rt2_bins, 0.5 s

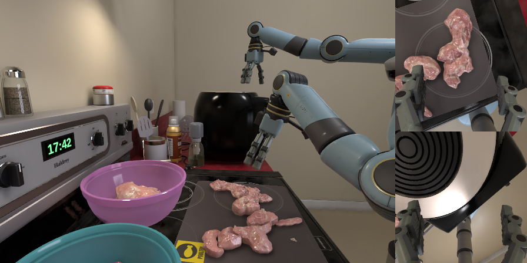R 620 5 1267, 0 0 -100, 0 -100 0, 104. L 362 335 1033, 32 7 -95, 33 -94 4, 97. Camera 10 876 1235, 74 -64 -19, -65 -76 1

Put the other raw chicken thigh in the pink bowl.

0 128 128 128 128 128 128 0 136 133 113 132 135 126 17
